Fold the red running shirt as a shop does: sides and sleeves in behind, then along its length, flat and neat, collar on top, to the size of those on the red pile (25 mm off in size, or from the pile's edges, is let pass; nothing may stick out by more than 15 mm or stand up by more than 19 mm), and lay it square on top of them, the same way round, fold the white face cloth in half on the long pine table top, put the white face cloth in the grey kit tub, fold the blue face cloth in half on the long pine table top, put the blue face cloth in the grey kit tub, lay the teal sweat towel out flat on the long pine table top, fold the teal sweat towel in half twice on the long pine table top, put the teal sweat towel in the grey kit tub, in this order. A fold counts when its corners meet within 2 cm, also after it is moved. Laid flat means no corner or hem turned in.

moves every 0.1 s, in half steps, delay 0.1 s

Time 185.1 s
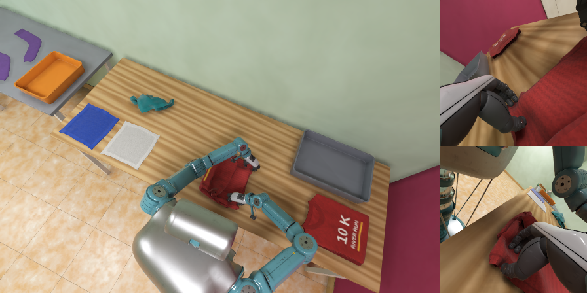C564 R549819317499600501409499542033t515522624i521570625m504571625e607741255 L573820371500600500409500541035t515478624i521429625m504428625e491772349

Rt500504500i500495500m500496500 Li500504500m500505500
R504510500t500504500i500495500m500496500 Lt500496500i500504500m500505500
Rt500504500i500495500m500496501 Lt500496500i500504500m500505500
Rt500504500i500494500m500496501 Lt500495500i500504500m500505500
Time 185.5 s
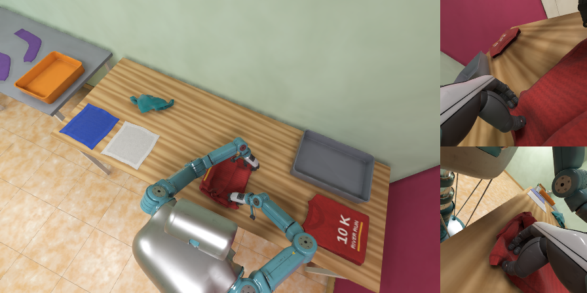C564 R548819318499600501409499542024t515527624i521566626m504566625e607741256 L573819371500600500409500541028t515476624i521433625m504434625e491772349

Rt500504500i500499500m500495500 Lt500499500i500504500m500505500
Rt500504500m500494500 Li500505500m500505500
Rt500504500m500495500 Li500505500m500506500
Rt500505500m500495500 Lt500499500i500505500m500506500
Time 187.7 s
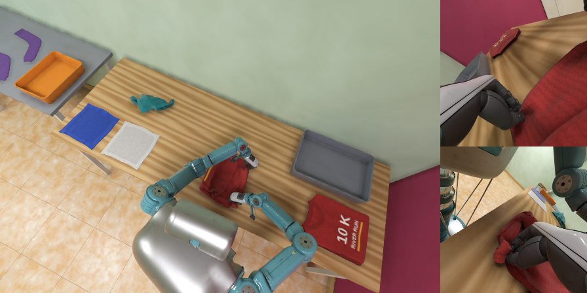C564 R548820318499600501409499541001t514540625i521559624m502554627e607741256 L573819371500600500409501541002t516471624i521454624m503453625e491772349

L495510503
R500508500
hold
hold
R499508503 L495510503
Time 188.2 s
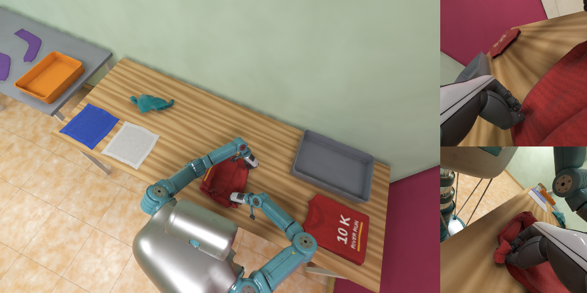C564 R548820318500600501409499542001t514540625i521559624m502554626e607741256 L573819371501600500409501541002t516470624i521453624m503453626e491772350

hold
hold
R500504500 L495508503
R500500500 L495504503
R498492501 L495494503
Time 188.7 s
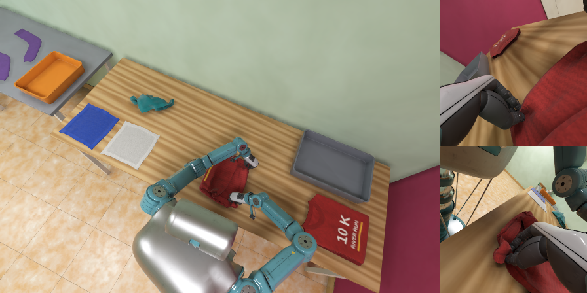C564 R548820318500600500409499542001t514540625i521559624m502554626e607741256 L573819371501600500409501541002t516470624i521453624m503453626e491772350

R498482501499500498500 L495484503500500500500
R497472502 L495474503
R494464501 L494464501499500498500
R492460502499500498500 L492460502
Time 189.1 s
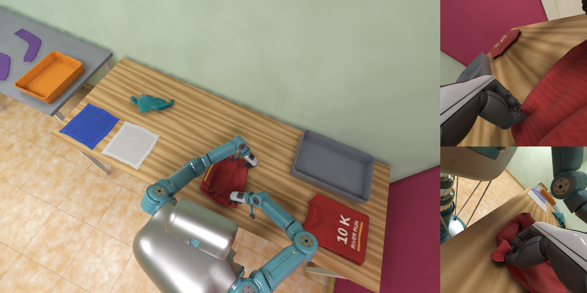C564 R548816318501600500409500541001t515541625i521559624m502554627e607739257 L572816372500600500409500541001t516470624i521453625m503454625e489772351

R491458505 L490458503499500498500
R490458506499500498500e496466509 L490458506
R487456506499500498500 L490456506498500497500
R484456508498500497500 L485454507
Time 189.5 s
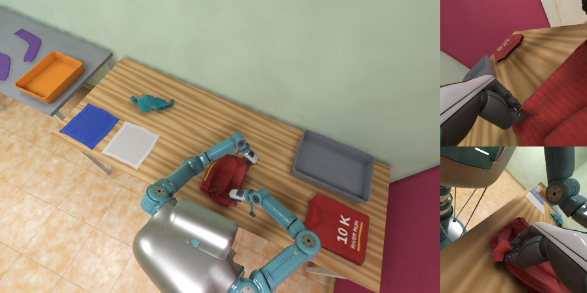C564 R546807319502600500409502541000t516541624i521559624m502553626e607733258 L570807373501600499409502541001t516470624i521453625m503454625e487771353

R480454510498500497500 L480454510498500497500
R476452510498500497500 L474454511498500497500
R472452512498500497500 L472454512498502497500
R474458511 L475458513498500497500
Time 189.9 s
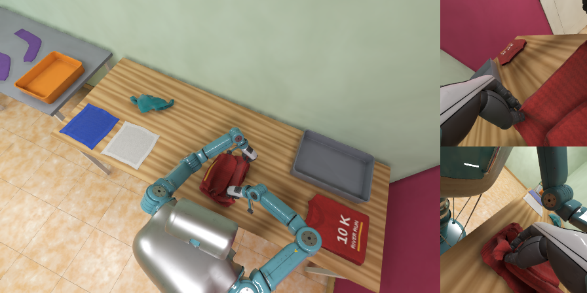C564 R543799320504600499409504541000t516542624i521559624m502553626e605726261 L567799374504600498409504541001t516470624i521453625m503454625e484770355

R477464512499502498500e483468518 L478462511
R484476508 L484474508499500498500
R489484505499500498500 L489484505
hold
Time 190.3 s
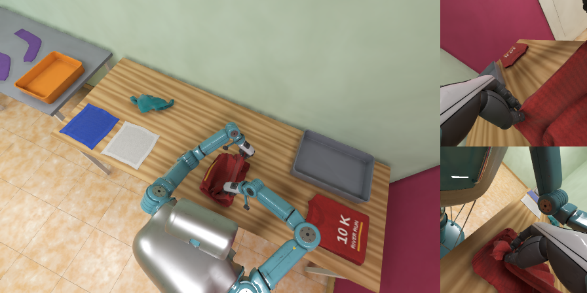C564 R537790323506600497409506542000t516542624i521559624m502553626e601719264 L561790377506600497409507541001t516470624i521453625m503454625e481769358

hold
L500500500
hold
hold
R497496502 L497496502
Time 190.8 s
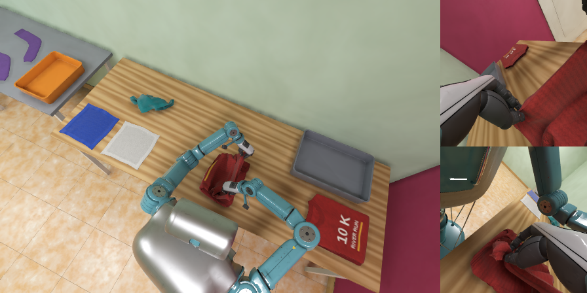C564 R537789323506600497409507542000t516542624i521559624m502553626e601719265 L561789377506600497409507541001t516470624i521453625m503454625e480768358

R493490504499500498500 L493490504499500498500
R484480508 L484480508
R477472512498500497500 L477472512498500497500
R469466514499500494500 L471466513497500495500
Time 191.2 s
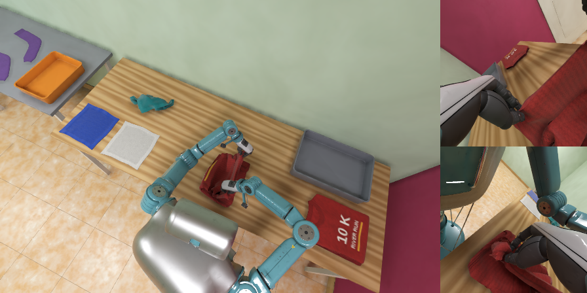C564 R535787324507600497409508542000t516542624i521559624m502553626e600718266 L559787378507600496409508541001t516470624i521453625m503454625e479768359

R464462515499500494500 L465464516497500495500
R461460517497500495500 L461462517497502495500
R462464518497500495500 L460462519497500495500i497519490
R460466519497500495500e460472527 L460464519499500494500
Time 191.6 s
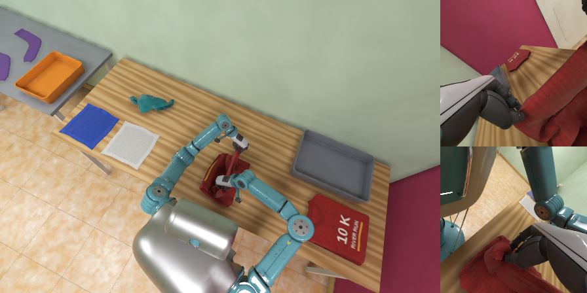C564 R527778327511599495410513541000t516542624i521559624m502553626e593712271 L551778381512599494410513541001t516470624i521453625m503454625e475767362

R459466518e460474527 L459466518
R458466519501500497500 L458468519499500498500
R458468519501500497500e462492526 L458468519498500497500
R460474519e467508527 L460474519
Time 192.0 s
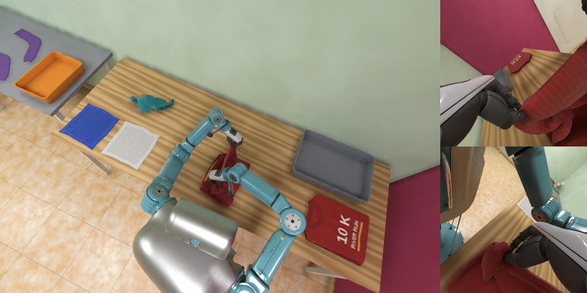C564 R519771331514599494410515541000t516542624i521559624m502553626e585707276 L543771385514599494410516541001t516470624i521453625m503454625e469765364

R465478516499500498500e472518524 L465478516
R477484512499500498500e480512517 L477484512
R485490507e487508510 L485490507499500498500
R492496502e496508505 L493496504
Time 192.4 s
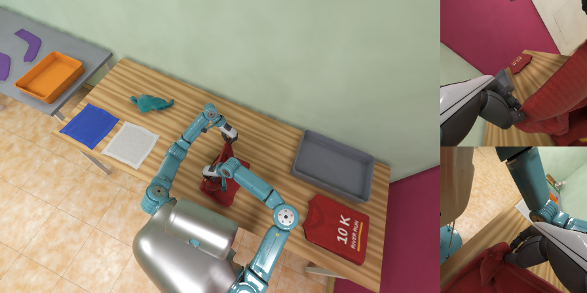C564 R512767334516599493410517541000t516542624i521559624m502552626e579709281 L536767388516599493410517541001t516470624i521453625m503454625e465763366

hold
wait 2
R500500500
B500501500
B498507500
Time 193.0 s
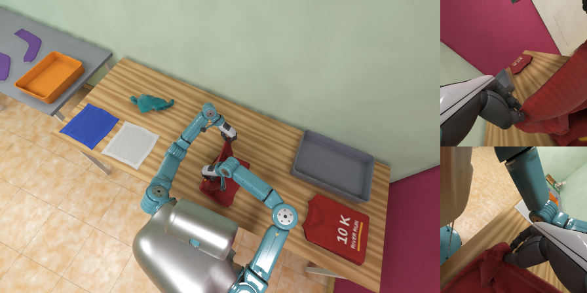C564 R512766335515599493410517541000t516542624i521559624m502552626e579710281 L536766389516598493410518541001t516470624i521453625m503454625e465763366

B494517500
B491528500
L494500501 B488537500
B485546500
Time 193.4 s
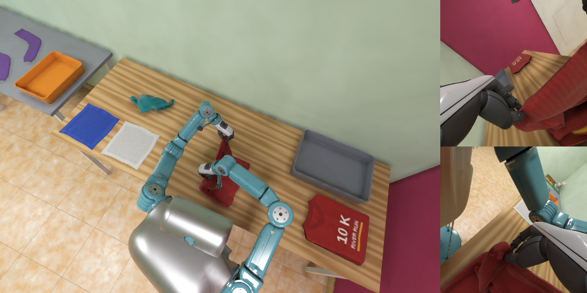C564 R508766336515599493410517541000t516542624i521559624m502552626e572710284 L532766390516598493410517541001t516470624i521453625m503454625e459763369

B483553500
B481558500
B480561500
B480563499
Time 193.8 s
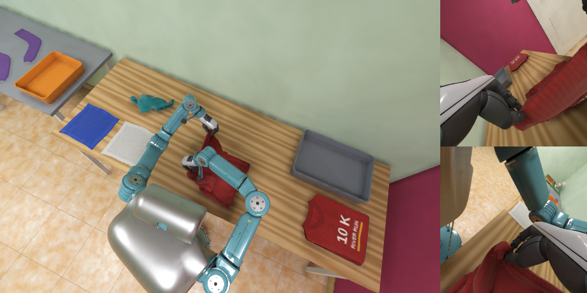C564 R487766346515599493410517541000t516542624i521559624m502552626e551710294 L511766400516598493410518541001t516470624i521453625m503454625e437763379

B480562499
B481560500
B482556500
B484550500
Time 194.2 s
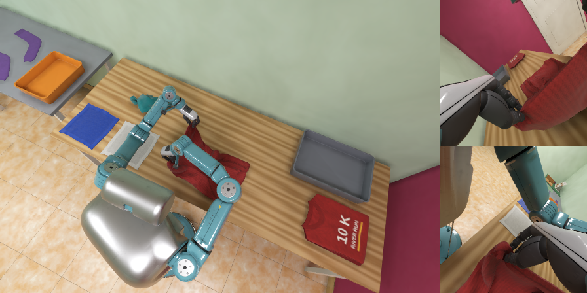C564 R458766359515599493410517541000t516542624i521559624m502552626e525710306 L482766413516598493410518541001t516470624i521453625m503454625e411763391

B486542500
B489534500
B492524500
B496514500
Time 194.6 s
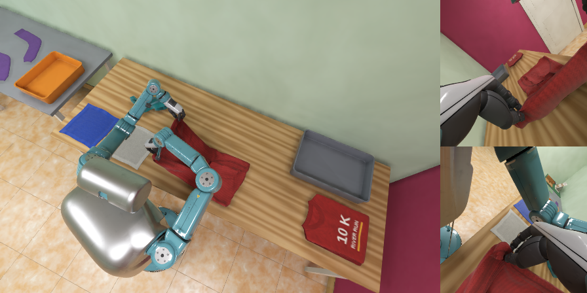C564 R441766367516599493410517541000t516542624i521559624m502552626e507710314 L465766421516598493410518541001t516469624i521453625m503454625e393763399

hold
hold
hold
hold
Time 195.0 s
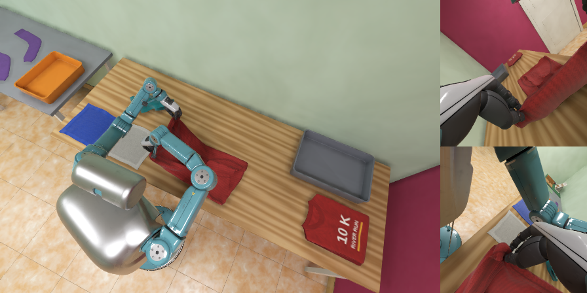C564 R436766369515599493410517541000t516542624i521559624m502552626e503710316 L461766423516598493410518541001t516469624i521453625m503454625e390763401

hold
hold
hold
hold
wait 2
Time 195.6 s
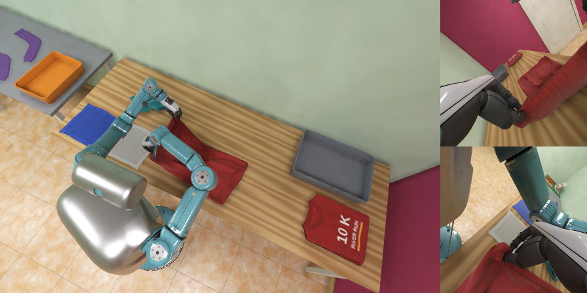C564 R436766369515599493410517541000t516542624i521559624m502552626e503710316 L460766423516598493410518541001t516469624i521453625m503454625e390763401

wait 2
R500492500e503510501 L500492500e497492499
R499482498e504516502 L499480498e496478498
R499470498e500512500 L499468498e495464496
R497458499502500499500e496502498 L499458498e497452495
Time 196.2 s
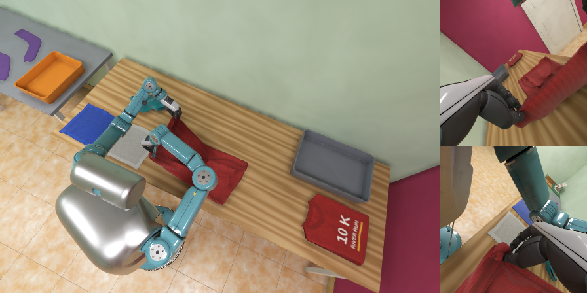C564 R436764369515599493410517541000t516542624i521559624m502552626e504712316 L460763423516598493410518541001t516469624i521453625m503454625e389761401

R498448501e492492498 L500450500e498444497
R500448500e491486496 L500446500e500444496
R500454500e491482496 L500452500502500499500e499450494
R500458500e491478496 L500458500e499452494
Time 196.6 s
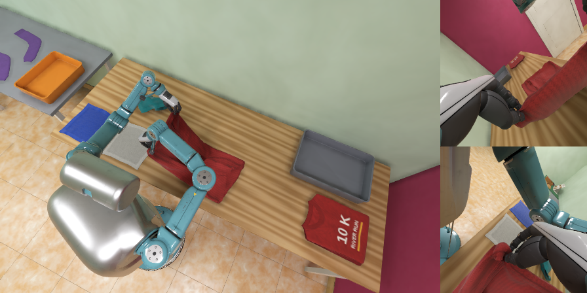C564 R436753369516599494411517541000t516542624i521559624m502552626e503710315 L460753423516598493410518541001t516469624i521453625m503454625e389750400

R498458501e491476496 L500460500e499452494
R499458498e491474496 L500458500e501450495
R500460500e491474496 L500460500e500452493
R500460500e491472496 L500460500e500452493
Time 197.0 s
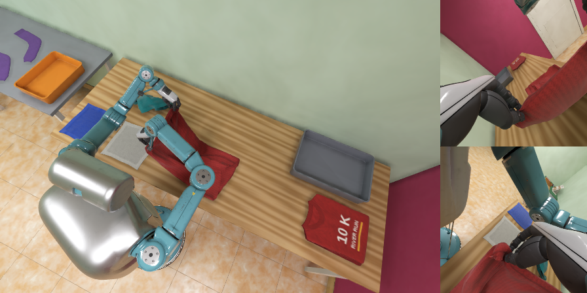C564 R436744369516599494410517541000t516542624i521559624m502552626e501706315 L460744423517598493411518541001t516469624i521453625m503454625e389740399

R500458500e491472496 L500458500e500450493
R500454500e491470496 L500454500e501448495
R500456500e491470496 L500456500e500448496
R500458500e491472496 L500458500e501450495
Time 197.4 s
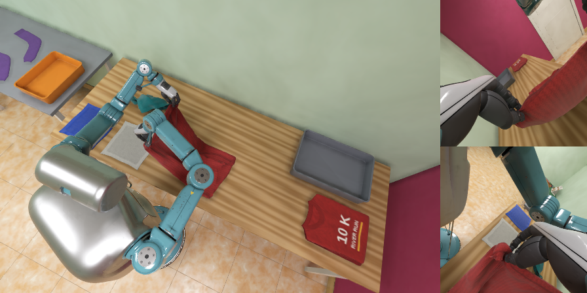C564 R436735369516599494411517541000t516542624i521559624m502552626e499699314 L460735423517598493411518541001t516469624i521453625m503454625e389729397

R500456500e489472497 L500458500e501448495
R500452500e487470498 L500454500498500501500e502446496
R500454500e487472498 L501456502e502448496
R501464502e489478497 L501464502e501456495
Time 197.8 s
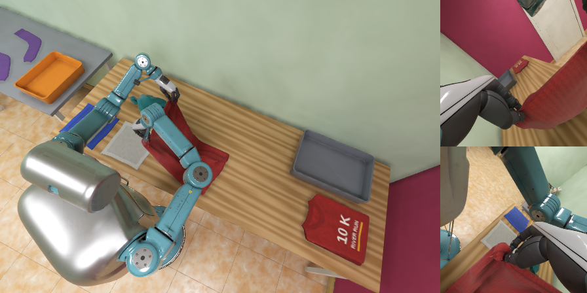C564 R436727369516599493411517541000t516542624i521559624m502552626e496693313 L460727423516598493411518541001t516469624i521453625m503454625e389718396

R501476502e489488497 L500476500e499466494
Re491498501
hold
L501500502
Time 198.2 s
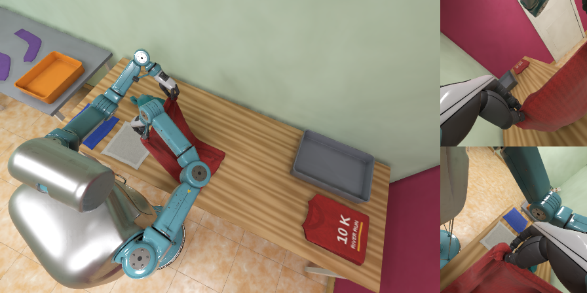C564 R436721369516599494411517541000t516542624i521559624m502552626e494691312 L460721423516598493410518541001t516469624i521453625m503454625e389711395

L501496502
hold
hold
R500498500498500501500
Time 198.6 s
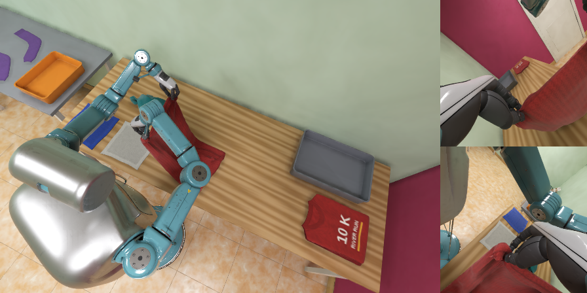C564 R436722369516599493411517541000t516542624i521559624m502552626e494691312 L461722423516598492410518541001t516469624i521453625m503454625e389711395

B501498500
B503491500
B506482500
B509471500
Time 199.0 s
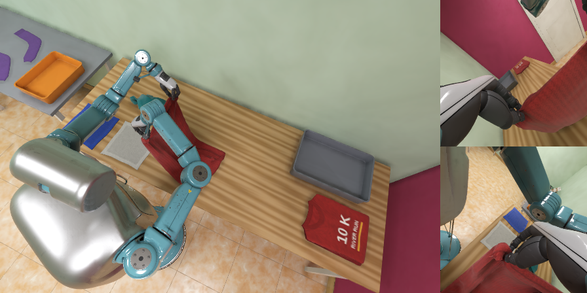C564 R438722369516599493410517541000t516542624i521559624m502552626e496691312 L462722422517598492410518541001t516469624i521453625m503454625e391711394

B512462500
B515454500
B517448500
B519442500
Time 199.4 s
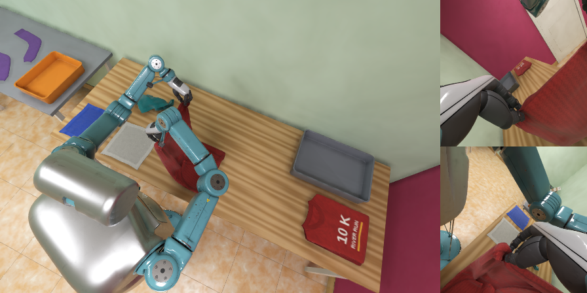C564 R455722361515599493410517541000t516542624i521559624m502552626e510691305 L479722414516598492410518541001t516469624i521453625m503455625e405711388

B520438500
B520437500
B520437500
B520438500
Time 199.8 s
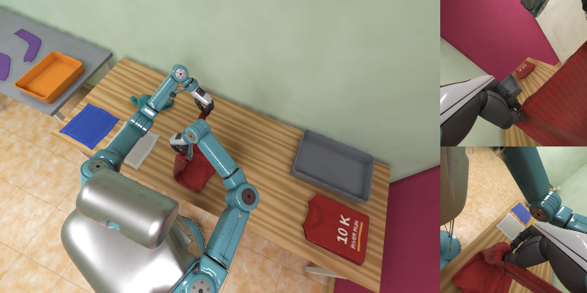C564 R482721348515599493410517541000t516542624i521559624m502552626e536691294 L506722402516598493410518541001t516469624i521453625m503455625e431711376

B519441501
B518445501
B516451500
B513459500
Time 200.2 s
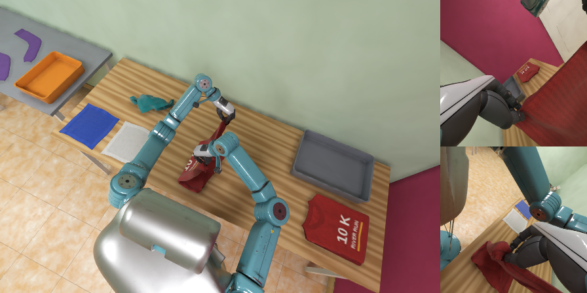C564 R503721339515599493410517541000t516542624i521559624m502552626e561691282 L527722392516598493410518541001t516469624i521453625m503455625e455711365

B510468500
B507477500
B504487500
hold
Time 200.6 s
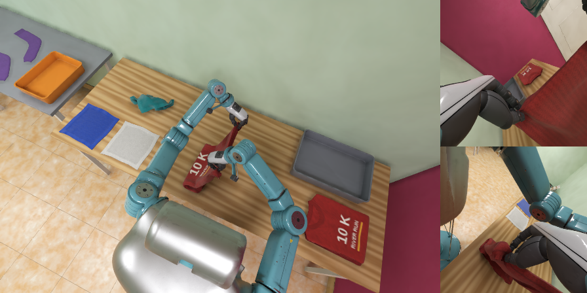C564 R518721332515599493410517541000t516542624i521559624m502552626e575691276 L542721385516598493410518541001t516469624i521453625m503455625e470711358

hold
B500500500
hold
R503496498 L503494498
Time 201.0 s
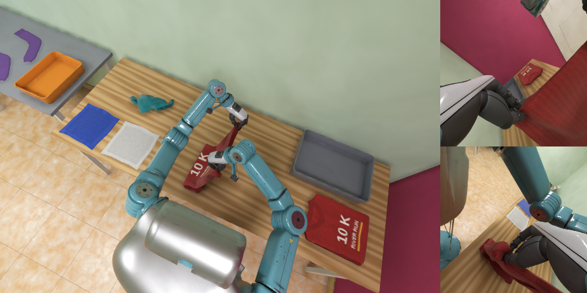C564 R518722332515599493410517541000t516542624i521559624m502552626e576691275 L542722386516598493410518541001t516469624i521453625m503455625e471711357

R502488499e496496500 L502488499e502488499
R498478501e493488500 L498478501e501476497
R497470499e492478498 L497470499e500466496
R499462498e492470498 L501462497e500460496
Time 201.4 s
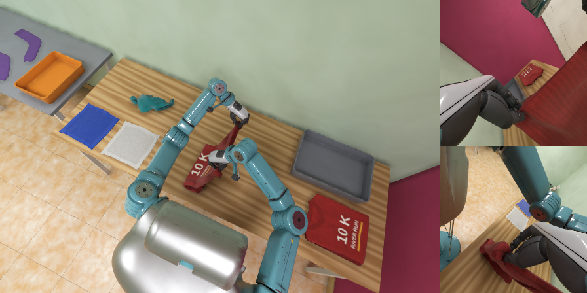C564 R518718332515599493410517541000t516542624i521559624m502552626e575690275 L542718386516598493410518541001t516469624i521453625m503455625e471709357

R500454500e492464498 L502456499e502454496
R501448502e492460498 L500448500e503450498
R500448500e493458500 L498448501e502448499
R500454500e495460499 L500454500e501452497
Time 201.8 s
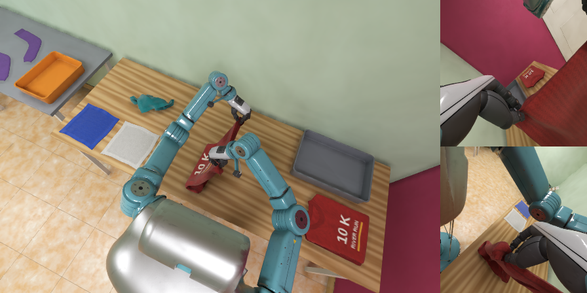C564 R518710332515599493410517541000t516542624i521559624m502552626e574682275 L542710385516598493410518541001t516469624i521453625m503455625e472699357

R500456500e495460499 L502456499e501454497
R500456500e495462499 L500456500e501454497
R500456500e496460498 L500456500e501454497
R500456500e496460498 L500456500e501454497
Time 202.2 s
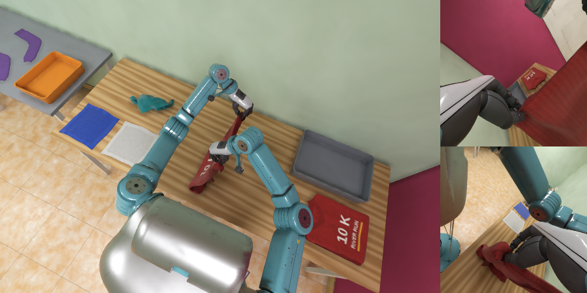C564 R518699332515599493410517541000t516542624i521559624m502552626e572674274 L542699385516598493410518541001t516469624i521453625m503455625e472689356

R500458500e496460498 L500458500e501456497
R500456500e497460499 L500456500e502454499
R500458500e497460499 L500458500e502456499
R500460500e497462499 L500460500e502458499
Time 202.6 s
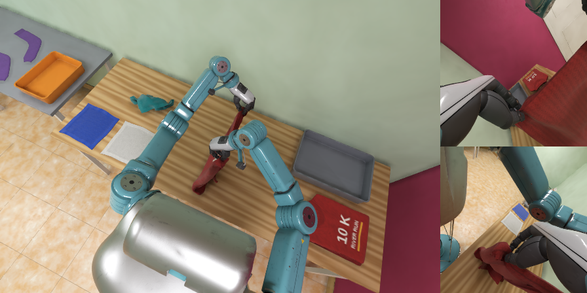C564 R518689332515599493410517541000t516542624i521559624m502552626e572665274 L542689385516598493410518541001t516469624i521453625m503455625e472679356

R500462500e497464499 L500462500e501458497
R500458500e497460499 L500458500e500456500
R500456500e497460499 L500456500e500456500
R500458500e497462499 L500460500e502458499
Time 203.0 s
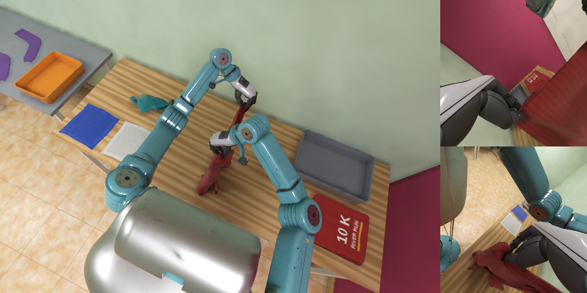C564 R518681332515599493410517541000t516542624i521559624m502552626e571657274 L542681385516598493410518541001t516469624i521453625m503455625e472670355

R500458500e497462499 L500458500e502456499
R500456500e497460499 L500456500e502456499
R500456500e497460499 L500454500e502456499
R500458500e497460499 L500456500e502456499
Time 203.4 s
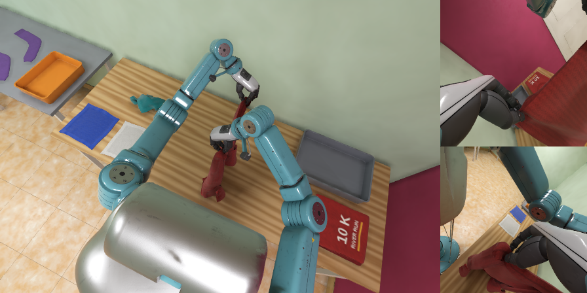C564 R518672332515599493410517541000t516542624i521559624m502552626e570649274 L542672385516598492410518541001t516469624i521453625m503455625e472661355

R500456500e497458499 L500456500e500454500
R500454500e497458499 L500456500e500454500
R500452500e497458499 L500454500e500454500
R499454498e497458499 L500454500e502454499
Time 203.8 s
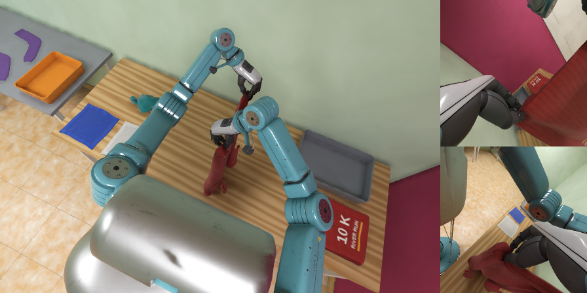C564 R518664332515599493410517541000t516542624i521559624m502552626e570640274 L542664385516598493410518541001t516469624i521453625m503455625e472652355

R499456498e497460499 L500454500e502454499
R500458500e497460499 L500456500e502456499
R500460500e497464499 L500462500e499460498
R500468500e497468499 L500470500e499464498
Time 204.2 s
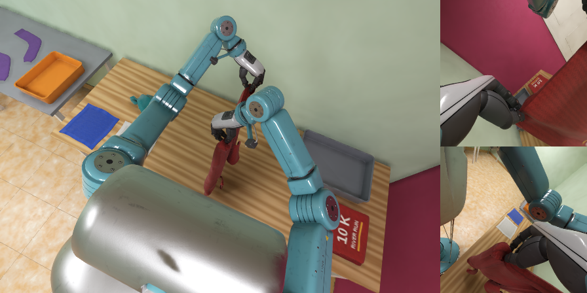C564 R518653332515599493410517541000t516542624i521559624m502552626e569631274 L542653385516598493410518541000t516469624i521453625m504455625e473642355

R500478500e497478499 L500478500e499474498
R500486500e497490499 L500486500e502486499
hold
hold
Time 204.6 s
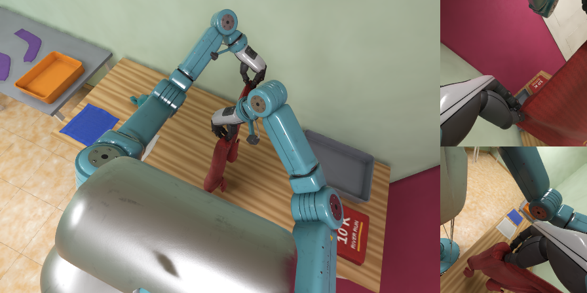C564 R518649331515599493410517541000t516542624i521559624m502552626e568627274 L542649385516598493410518541000t516469624i521453625m504455625e473637355

hold
hold
hold
hold
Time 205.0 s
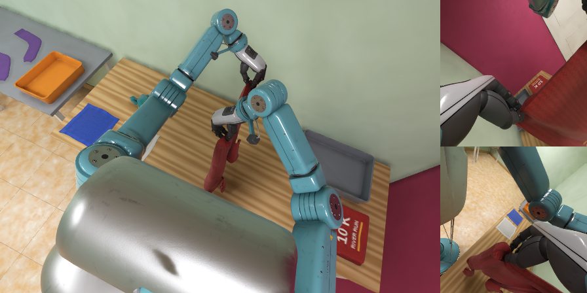C564 R518649332515599493410517541000t516542624i521559624m502552626e568627274 L542649386516598493410518541000t516469624i521453625m504455625e473637355

hold
L500498500
hold
hold
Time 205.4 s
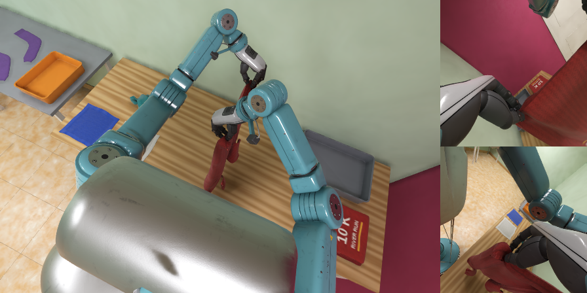C564 R518649332515599493410517541000t516542624i521559624m502552626e568627274 L542649385516598493410518541000t516469624i521453625m504455625e473637355

hold
hold
hold
hold
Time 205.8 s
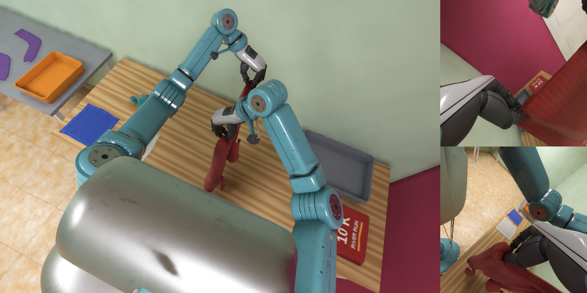C564 R518649332515599493410517541000t516542624i521559624m502552626e568627274 L542649385516598493410518541000t516469624i521453625m504455625e473637355

hold
hold
hold
hold
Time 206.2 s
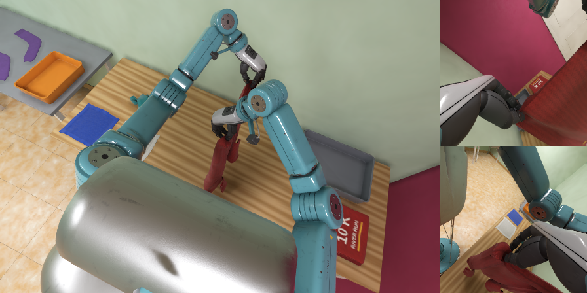C564 R518649332515599493410517541000t516542624i521559624m502552626e568627274 L542649385516598493410518541000t516469624i521453625m504455625e473637355

hold
hold
hold
hold
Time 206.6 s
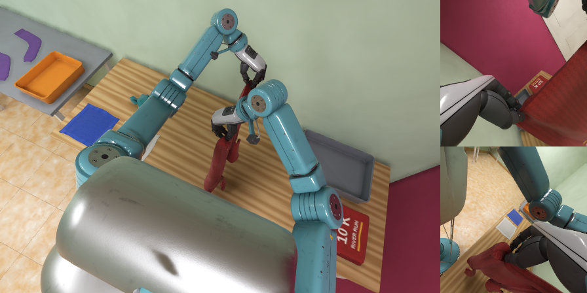C564 R518649332515599493410517541000t516542624i521559624m502552626e568627274 L542649385516598493410518541000t516469624i521453625m504455625e473637355

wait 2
B501498500
B503491500
B507478500
B511465500
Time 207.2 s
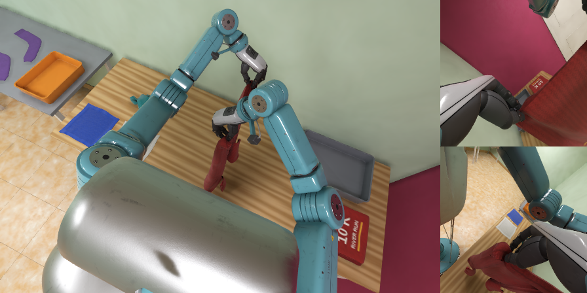C564 R520649331516598493410517541000t516542624i521559624m502552626e570627273 L544649385517598492410518541000t516469624i521453625m504455625e474637354

B514454500
B517447500
B518443500
R498500501 B518443500
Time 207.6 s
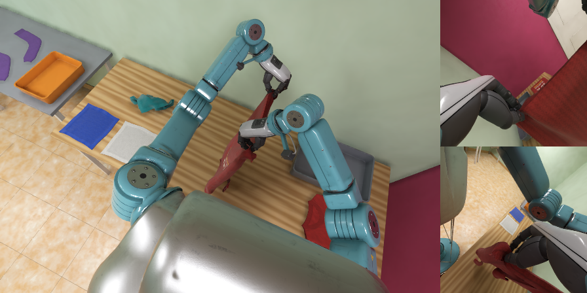C564 R541649321515599493410517541000t516542624i521559624m502552626e587627265 L565649375516598493410518541000t516469624i521453625m504455625e492637346

B517446500
B515453500
B511463500
B507476500
